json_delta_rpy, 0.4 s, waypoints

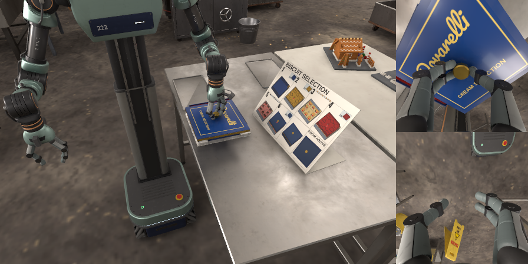R 402 -341 153, 0 0 -100, 0 100 0, 50, tips 0 -34 145, 12 33 146, -12 33 146. L 316 299 122, 0 0 -100, 59 -81 0, 22, tips 0 20 145, 12 -19 146, -12 -19 146. Base. Camera 1189 -25 822, -73 20 -65, 30 95 -4

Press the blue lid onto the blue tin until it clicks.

{"right": {"position": {"x": -0.8, "y": 0.5, "z": 0.5}, "rotation": {"roll": -0.1, "pitch": 0.0, "yaw": 0.0}, "thumb": {"thumb_x": 0.0, "thumb_y": 0.3, "thumb_z": -0.3}, "index": {"index_x": 0.0, "index_y": 0.2, "index_z": 0.0}, "middle": {"middle_x": 0.0, "middle_y": 0.2, "middle_z": 0.0}}, "left": {"position": {"x": -61.7, "y": 26.5, "z": -12.5}, "rotation": {"roll": 0.4, "pitch": -0.3, "yaw": 0.2}, "grip": 0.06, "thumb": {"thumb_x": 0.0, "thumb_y": -6.8, "thumb_z": -2.1}, "index": {"index_x": 0.0, "index_y": 5.5, "index_z": -1.5}, "middle": {"middle_x": 0.0, "middle_y": 5.8, "middle_z": -1.6}}, "base": {"forward": -0.1, "left": 0.0, "turn_left": 0.0}}
